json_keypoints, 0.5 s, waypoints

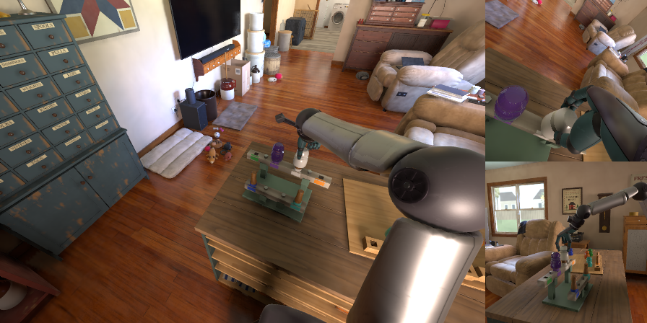R 638 207 238, 0 2 -100, 98 -18 -1, 40, tips 16 21 124, 24 75 125, 6 76 125, -10 40 59, -21 40 53. Base. Camera 17 189 735, 66 30 -69, 41 -91 0
{"arm": {"points": [638.2, 204.6, 357.7, 608.5, 212.6, 237.9, 667.3, 201.9, 237.5], "thumb": [15.6, 20.8, 124.2], "index": [24.0, 74.8, 125.2], "middle": [5.9, 76.3, 124.8], "ring": [-9.5, 39.9, 58.9], "little": [-21.1, 39.6, 53.4]}, "base": [0.0, 0.0, 0.000]}

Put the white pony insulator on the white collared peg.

{"arm": {"points": [638.0, 203.8, 356.6, 630.6, 228.5, 237.0, 646.7, 183.4, 236.3], "thumb": [15.9, 19.4, 124.5], "index": [23.9, 76.1, 125.3], "middle": [6.2, 77.4, 125.2], "ring": [-9.7, 40.0, 58.4], "little": [-20.7, 39.7, 52.7]}, "base": [0.0, 0.1, 0.000]}
